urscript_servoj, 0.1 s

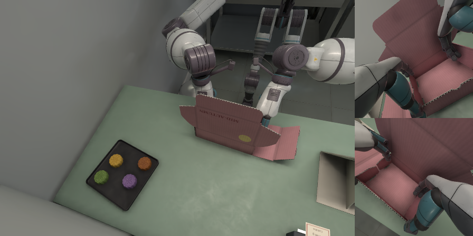R joints 89 41 -45 92 63 -103 34, 768 -244 961, -44 3 -90, 90 7 -44, 90, tips 21 4 153, 30 112 155, 6 115 154. L joints 101 26 -73 103 37 -83 65, 795 -51 960, 10 -1 -99, -99 11 -10, 113, tips 21 11 153, 30 -121 155, 8 -125 153. Torso joints 412. Base. Camera 1261 -119 1654, -49 -29 -82, -32 94 -14
servoj([1.5618, 0.7097, -0.7852, 1.6041, 1.1056, -1.7903, 0.5908]) # right
rq_move(63) # right
set_thumb([0.021, 0.004, 0.153]) # right
set_index([0.030, 0.112, 0.155]) # right
set_middle([0.006, 0.115, 0.154]) # right
servoj([1.7690, 0.4565, -1.2767, 1.8001, 0.6522, -1.4564, 1.1323]) # left
rq_move(13) # left
set_thumb([0.021, 0.011, 0.153]) # left
set_index([0.030, -0.121, 0.155]) # left
set_middle([0.008, -0.125, 0.153]) # left
set_torso([0.412])
set_base([0.000, 0.000, 0.0000])

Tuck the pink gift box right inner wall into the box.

servoj([1.5910, 0.6907, -0.8141, 1.5567, 1.1166, -1.8099, 0.4737]) # right
rq_move(78) # right
set_thumb([0.022, 0.011, 0.153]) # right
set_index([0.030, 0.108, 0.155]) # right
set_middle([0.006, 0.113, 0.154]) # right
servoj([1.7653, 0.4523, -1.2751, 1.7784, 0.6807, -1.4633, 1.1246]) # left
rq_move(21) # left
set_thumb([0.021, 0.009, 0.154]) # left
set_middle([0.006, -0.120, 0.154]) # left
set_base([0.000, 0.000, -0.0006])
